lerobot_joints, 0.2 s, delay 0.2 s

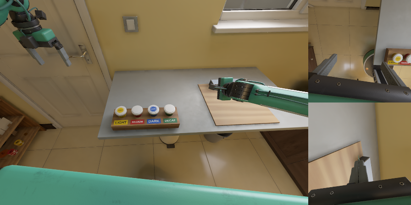R joints 90 60 -108 112 30 -45 -16, 679 -295 110, 78 10 -61, 61 9 79, 0. L joints 115 69 -97 97 -79 105 -151, 544 464 310, 0 0 -100, 0 -100 0, 110. Torso joints 653. Base. Camera 132 8 580, 65 6 -76, 9 -100 0
{"right_j1.pos": 89.8, "right_j2.pos": 60.4, "right_j3.pos": -107.7, "right_j4.pos": 112.5, "right_j5.pos": 30.1, "right_j6.pos": -45.2, "right_j7.pos": -15.8, "right_grip.pos": 0, "left_j1.pos": 115.1, "left_j2.pos": 69.0, "left_j3.pos": -97.1, "left_j4.pos": 96.6, "left_j5.pos": -79.1, "left_j6.pos": 105.2, "left_j7.pos": -151.5, "left_grip.pos": 100, "t1.pos": 653.2, "forward.pos": 0.0, "left.pos": 0.0, "turn_left.pos": 0.0}

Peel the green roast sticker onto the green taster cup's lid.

{"right_j1.pos": 92.8, "right_j2.pos": 51.9, "right_j3.pos": -105.8, "right_j4.pos": 119.4, "right_j5.pos": 42.1, "right_j6.pos": -60.5, "right_j7.pos": -14.1, "right_grip.pos": 0, "left_j1.pos": 115.1, "left_j2.pos": 69.0, "left_j3.pos": -97.1, "left_j4.pos": 96.6, "left_j5.pos": -79.1, "left_j6.pos": 105.1, "left_j7.pos": -151.5, "left_grip.pos": 100, "t1.pos": 653.5, "forward.pos": 0.0, "left.pos": 0.0, "turn_left.pos": 0.0}
